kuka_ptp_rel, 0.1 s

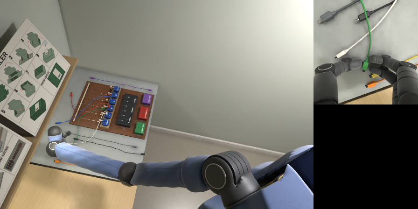R joints 26 24 37 56 60 -92 141, 608 -870 2, 0 1 -100, -43 90 1, 18, tips 0 -21 158, 15 20 160, -15 20 160. Torso joints 934. Base. Camera 505 -137 1557, -32 -45 -83, -90 42 12

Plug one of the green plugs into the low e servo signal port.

PTP_REL {A1 0.05, A2 -0.01, A3 0.24, A4 -0.13, A5 -0.13, A6 0.20, A7 -0.06}
GRIP(9.0)
